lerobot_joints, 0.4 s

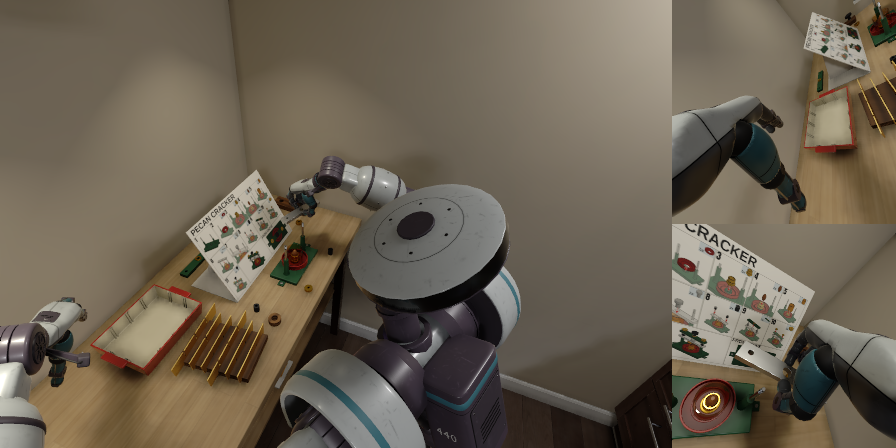R joints 78 60 -41 112 53 -80 39, 747 -338 182, 3 -1 -100, 100 1 3, 13, tips 24 35 133, 26 81 135, 9 55 79. L joints 45 89 -7 119 86 -54 -9, 640 448 281, 27 13 -95, -80 59 -15, 119, tips 21 14 152, 30 -130 154, 6 -130 154. Torso joints 452. Base. Camera -61 406 1011, 51 -59 -63, -73 -68 6
{"right_j1.pos": 78.3, "right_j2.pos": 59.8, "right_j3.pos": -41.4, "right_j4.pos": 112.0, "right_j5.pos": 52.6, "right_j6.pos": -80.2, "right_j7.pos": 38.8, "right_grip.pos": 11, "right_thumb_x.pos": 24.0, "right_thumb_y.pos": 34.7, "right_thumb_z.pos": 133.2, "right_index_x.pos": 26.2, "right_index_y.pos": 81.4, "right_index_z.pos": 135.2, "right_middle_x.pos": 8.6, "right_middle_y.pos": 55.0, "right_middle_z.pos": 79.5, "left_j1.pos": 45.2, "left_j2.pos": 89.1, "left_j3.pos": -7.2, "left_j4.pos": 119.2, "left_j5.pos": 86.2, "left_j6.pos": -54.1, "left_j7.pos": -8.5, "left_grip.pos": 100, "left_thumb_x.pos": 21.4, "left_thumb_y.pos": 13.5, "left_thumb_z.pos": 151.9, "left_index_x.pos": 29.9, "left_index_y.pos": -129.6, "left_index_z.pos": 153.6, "left_middle_x.pos": 5.8, "left_middle_y.pos": -130.2, "left_middle_z.pos": 154.5, "t1.pos": 451.9, "forward.pos": 0.0, "left.pos": 0.0, "turn_left.pos": 0.0}

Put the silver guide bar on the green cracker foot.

{"right_j1.pos": 78.6, "right_j2.pos": 60.6, "right_j3.pos": -39.8, "right_j4.pos": 112.4, "right_j5.pos": 64.1, "right_j6.pos": -76.0, "right_j7.pos": 23.3, "right_grip.pos": 0, "right_thumb_x.pos": 25.5, "right_thumb_y.pos": 47.7, "right_thumb_z.pos": 128.3, "right_index_x.pos": 28.1, "right_index_y.pos": 68.9, "right_index_z.pos": 130.1, "right_middle_x.pos": 8.6, "right_middle_y.pos": 54.6, "right_middle_z.pos": 79.7, "left_j1.pos": 45.2, "left_j2.pos": 89.2, "left_j3.pos": -7.2, "left_j4.pos": 119.2, "left_j5.pos": 86.2, "left_j6.pos": -54.0, "left_j7.pos": -8.5, "left_grip.pos": 100, "left_thumb_x.pos": 21.3, "left_thumb_y.pos": 13.5, "left_thumb_z.pos": 151.9, "left_index_x.pos": 29.9, "left_index_y.pos": -129.5, "left_index_z.pos": 153.6, "left_middle_x.pos": 5.8, "left_middle_y.pos": -130.0, "left_middle_z.pos": 154.5, "t1.pos": 451.9, "forward.pos": -0.1, "left.pos": -0.1, "turn_left.pos": 0.0}
